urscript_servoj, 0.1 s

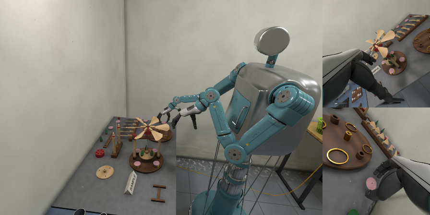R joints 25 31 -11 51 56 -42 -37, 513 -420 31, 0 0 -100, 97 22 0, 51, tips 15 14 124, 21 80 125, 4 80 125. L joints 26 2 -36 127 -7 -115 32, 403 73 302, 0 0 -100, -100 0 0, 96, tips 15 12 123, 21 -106 124, 4 -106 125. Torso joints 456. Base. Camera 529 847 784, 1 -90 -44, -100 -5 7
servoj([0.4389, 0.5352, -0.1967, 0.8857, 0.9746, -0.7246, -0.6417]) # right
rq_move(120) # right
set_thumb([0.015, 0.014, 0.124]) # right
set_index([0.021, 0.080, 0.125]) # right
set_middle([0.004, 0.080, 0.125]) # right
servoj([0.4533, 0.0274, -0.6229, 2.2142, -0.1245, -2.0075, 0.5617]) # left
rq_move(0) # left
set_thumb([0.015, 0.012, 0.123]) # left
set_index([0.021, -0.106, 0.124]) # left
set_middle([0.004, -0.106, 0.125]) # left
set_torso([0.456])
set_base([0.000, 0.000, 0.0000])

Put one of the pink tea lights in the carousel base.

servoj([0.4586, 0.5154, -0.1972, 0.8171, 1.0001, -0.6934, -0.6999]) # right
